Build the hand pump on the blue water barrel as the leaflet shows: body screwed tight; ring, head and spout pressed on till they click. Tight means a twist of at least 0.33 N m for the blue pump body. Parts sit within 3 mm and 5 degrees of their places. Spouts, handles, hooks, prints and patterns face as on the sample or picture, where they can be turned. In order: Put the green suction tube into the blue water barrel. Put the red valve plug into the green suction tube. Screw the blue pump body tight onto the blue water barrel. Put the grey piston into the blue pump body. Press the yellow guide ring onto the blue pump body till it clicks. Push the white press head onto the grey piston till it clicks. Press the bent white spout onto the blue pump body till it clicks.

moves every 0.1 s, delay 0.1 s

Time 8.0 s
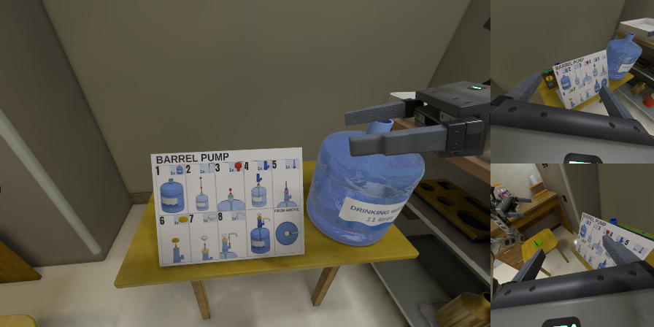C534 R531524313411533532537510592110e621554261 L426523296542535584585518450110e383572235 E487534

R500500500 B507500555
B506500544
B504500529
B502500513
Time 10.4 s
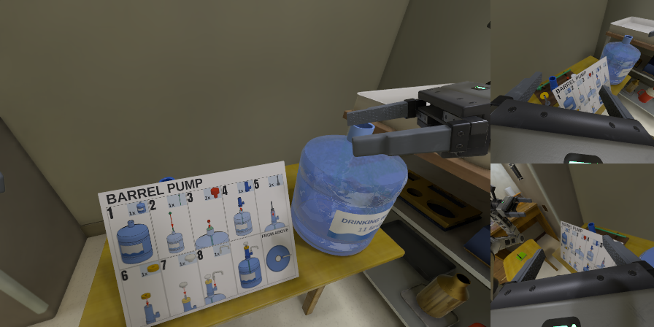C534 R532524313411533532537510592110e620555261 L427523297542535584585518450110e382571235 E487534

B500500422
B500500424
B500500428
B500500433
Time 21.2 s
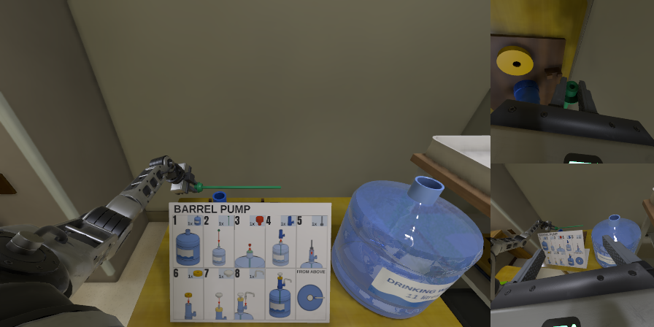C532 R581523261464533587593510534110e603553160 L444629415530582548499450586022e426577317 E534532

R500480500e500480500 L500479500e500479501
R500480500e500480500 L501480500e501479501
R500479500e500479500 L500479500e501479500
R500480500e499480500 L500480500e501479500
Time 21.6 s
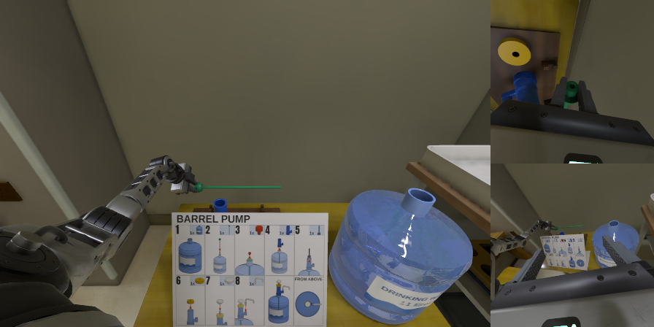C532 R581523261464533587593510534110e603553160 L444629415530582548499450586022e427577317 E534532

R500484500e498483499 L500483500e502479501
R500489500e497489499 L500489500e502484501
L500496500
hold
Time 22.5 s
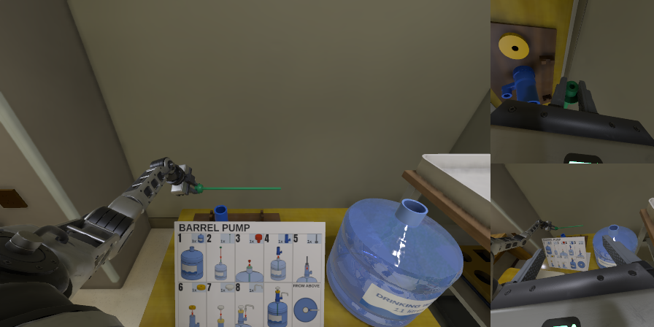C532 R581524261464533587593510534110e602555160 L444631415530582548499450586022e427577317 E534532

L507476502497508509500
L510469501497510512500
L511465501498512513500
L512465501499513513500
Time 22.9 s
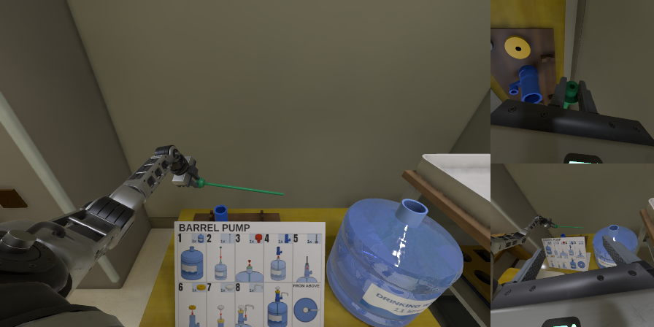C532 R581524261464533587593510534110e602555160 L448619416523588541518454587022e428571322 E534532

L512465500500513513500
L513465499500513512500
L513465499501513512500
L513464499502513512500
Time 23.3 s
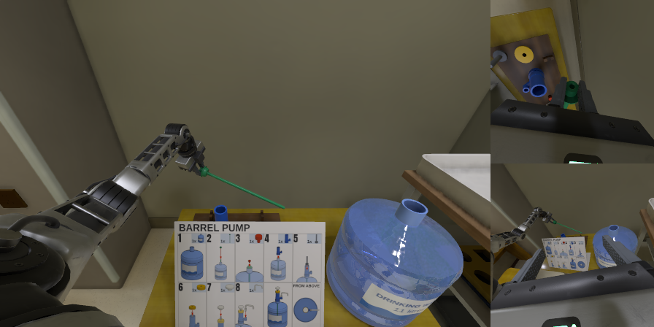C532 R581524261464533587593510534110e602555160 L453604416513592538544461581022e429565326 E534532

L514464499503514511500
L515465498504514511500
L516465497505514510500
L516465497506514509500e505493505
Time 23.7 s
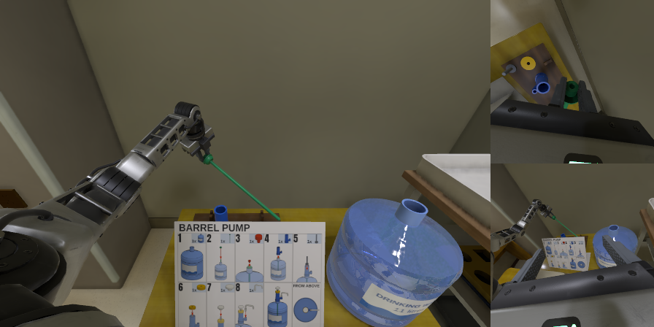C532 R581524261464533587593510534110e602555160 L460588415504591541566467567022e431559329 E534532

L517464496506515509500
L518464496506515509500
L518465495507515508500
L518465495507515507500
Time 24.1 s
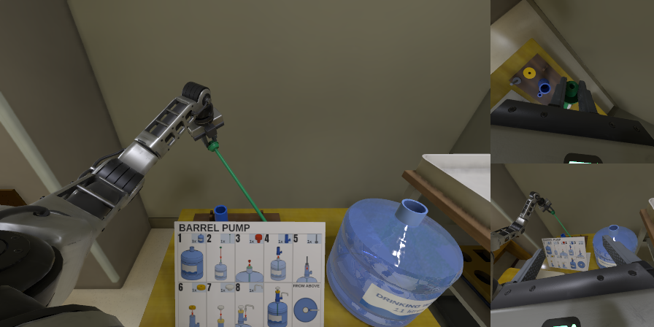C532 R581524261464533587593510534110e602555160 L467572413502587549584472547022e432556331 E534532

L519465494507515506500
L520464494508515505500
L520464493508515505500
L521464492508516505500
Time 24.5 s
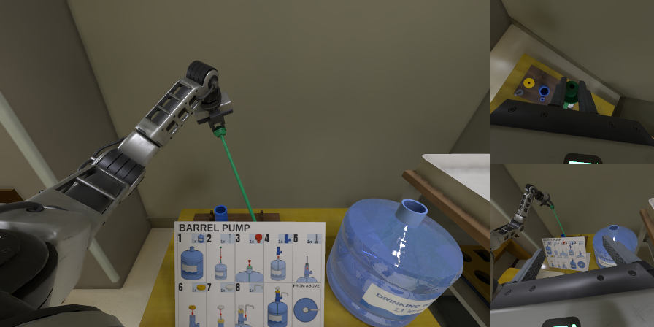C532 R581524261464533587593510534110e602555160 L476556411506581558594476523022e433551333 E534532

L522464491508516504500
L522464490508516503500
L523464490508516502500
L524465489508516501500
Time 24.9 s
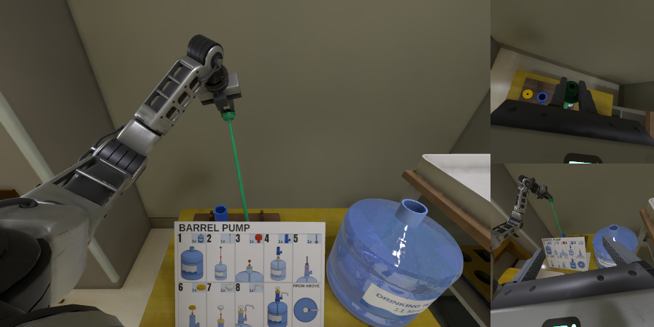C532 R581524261464533587593510534110e602555160 L485540406517574565598481497022e436546335 E534532

L524465489508516501500
L523465488508516501500
L523467487508516500500e509492503
L524468487508517499500e510492503
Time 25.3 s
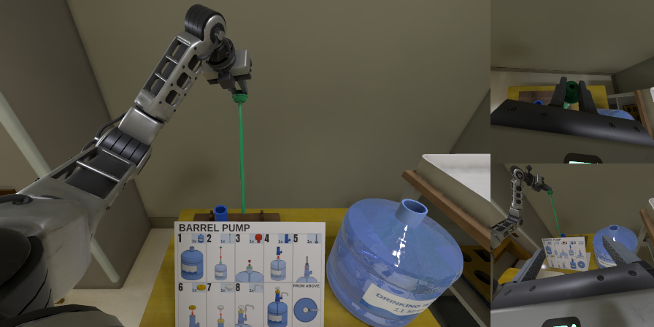C532 R581524261464533587593510534110e602555160 L496525401531567568594485471022e439541337 E534532

L524469486508517499500e511492503
L523469485508516498500
L523471484508517498500
L523472483507517498500
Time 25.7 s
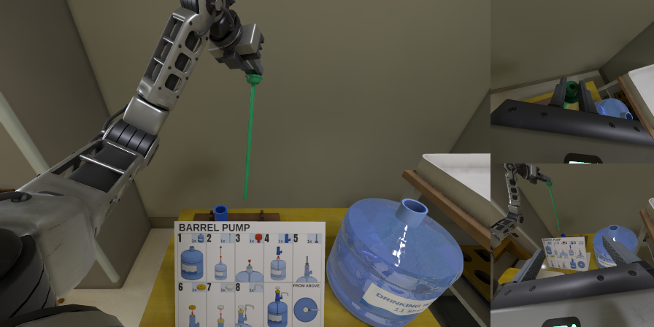C532 R581524261464533587593510534110e602555160 L506511395550557565583489446022e443538338 E534532

L523474482506517497500
L523475482506517496500
L522476481506517496500
L521478480506517496500
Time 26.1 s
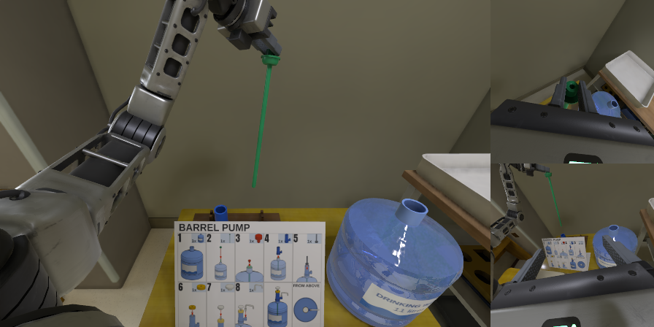C532 R581524261464533587593510534110e602555160 L517499387568549555566492425022e448534338 E534532

L522480478505517496500
L521482478504517496500
L521484477504517496500
L520486475504517496500
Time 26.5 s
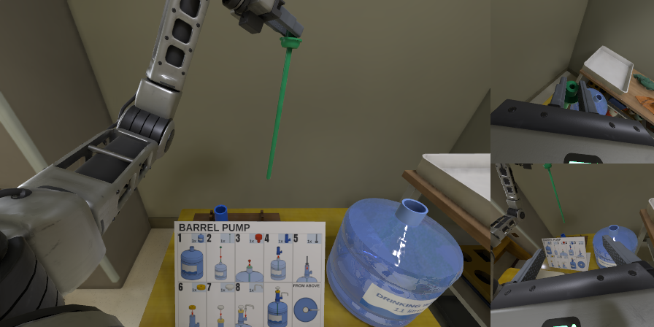C532 R581524261464533587593510534110e602555160 L526491377583541538544495410022e453532339 E534532

L520488474504518495500
L519490473503518495500
L518494472502517496500e516503499
L517496472502517496500e518506498
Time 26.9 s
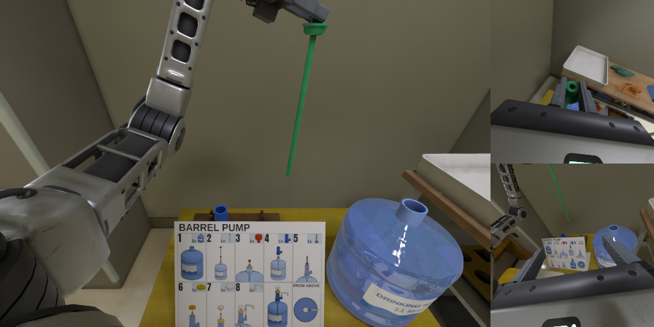C532 R581524261464533587593510534110e602555160 L535486365593533516518498402022e459533338 E534532

L513498477501514497500
L508500484501509498500
L504501492500504499500
hold
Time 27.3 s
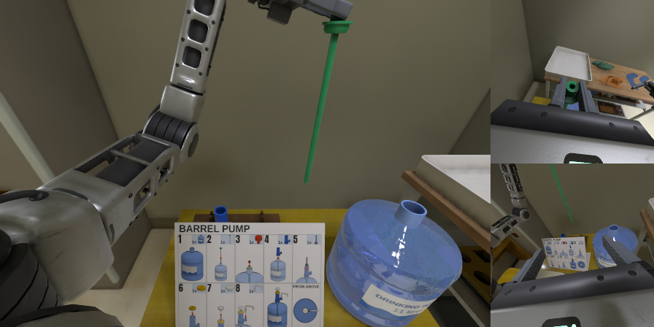C532 R581525261464533587593510535110e602556160 L540486357596529500500499400022e463536338 E534532

hold
hold
B500500497
B500500488
B500500475
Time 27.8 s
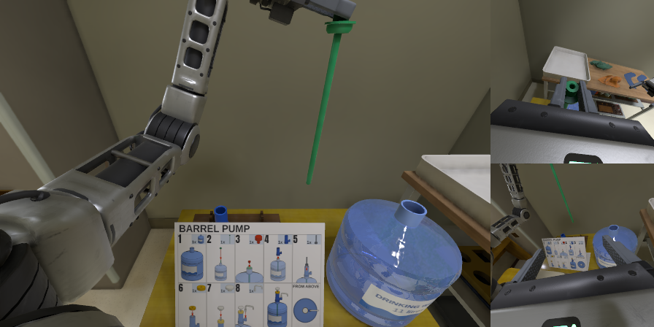C532 R581525261464533587593510534110e601556159 L540486356596529500500499400022e464535338 E534532

B500500462
R501500499 L502500499 B500500451
B500500441
R500500499 B500500434
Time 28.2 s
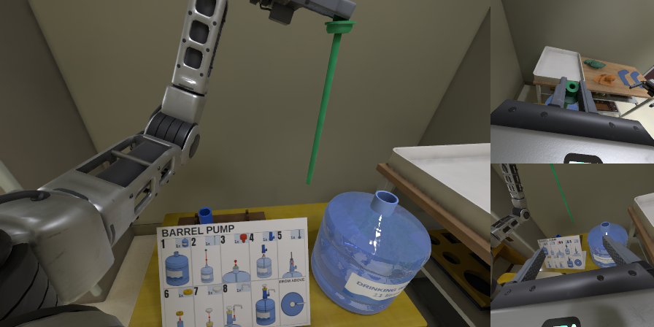C532 R581525261464533587593510534110e600556157 L540486356596529499500499400022e466535338 E534532

B500500429
L500499500500501500500 B500500426
B500500426
B500500428
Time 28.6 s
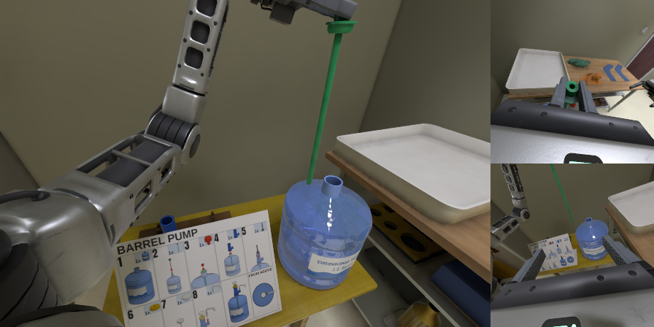C532 R581525261464533587593510534110e600556157 L541486356596529499499499400022e467535339 E534532

B500500433
R500500500 B500500440
B500500449
B500500459
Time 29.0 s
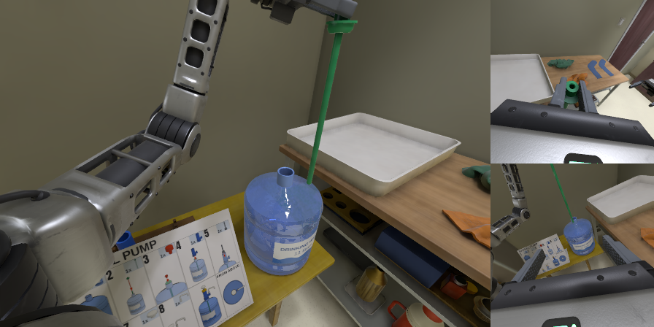C532 R581525261464533587593510534110e601556158 L541486356596529499499499400022e466535338 E534532

B500500471
R499500501 B500500484
L498500501500499500500 B503500495
B515500501
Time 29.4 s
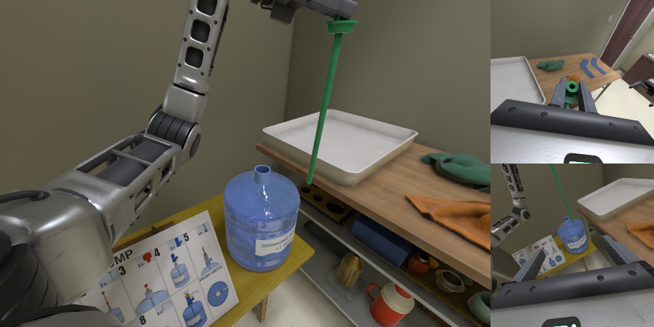C532 R581525261464533587593510534110e602556160 L540486356596529499499499400022e463535338 E534532

B531500501
B543500500
B548500500
B543500500
